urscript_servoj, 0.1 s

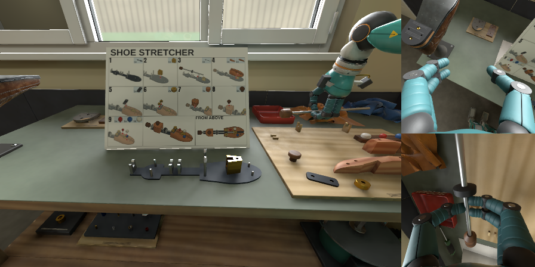R joints 58 57 -27 66 -122 79 20, 631 -442 71, 32 -4 -94, -93 15 -33, 2, tips 0 -12 128, 12 7 130, -12 8 130. L joints 60 87 -31 126 -117 84 -21, 507 348 259, 60 16 -79, 26 -97 0, 69, tips 0 44 145, 12 -43 147, -12 -43 147. Torso joints 458. Base. Head -7 28. Camera 197 -11 251, 88 -11 -46, -12 -99 0
servoj([1.0163, 0.9888, -0.4644, 1.1589, -2.1344, 1.3714, 0.3414]) # right
rq_move(251) # right
set_thumb([0.000, -0.012, 0.128]) # right
set_index([0.012, 0.007, 0.130]) # right
set_middle([-0.012, 0.008, 0.130]) # right
servoj([1.0476, 1.5226, -0.5367, 2.1980, -2.0428, 1.4728, -0.3628]) # left
rq_move(115) # left
set_thumb([0.000, 0.044, 0.145]) # left
set_index([0.012, -0.043, 0.147]) # left
set_middle([-0.012, -0.043, 0.147]) # left
set_torso([0.458])
set_base([0.000, 0.000, 0.0000])
set_head([-0.1214, 0.4804])

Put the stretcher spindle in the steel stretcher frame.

servoj([1.0779, 1.0184, -0.4616, 1.2078, -2.1116, 1.4602, 0.3781]) # right
rq_move(255) # right
set_thumb([0.000, 0.000, 0.122]) # right
set_index([0.012, -0.002, 0.124]) # right
set_middle([-0.012, -0.002, 0.124]) # right
servoj([1.0462, 1.5231, -0.5369, 2.1974, -2.0430, 1.4712, -0.3634]) # left
rq_move(114) # left
set_base([0.000, 0.000, 0.0002])
set_head([-0.1203, 0.4803])
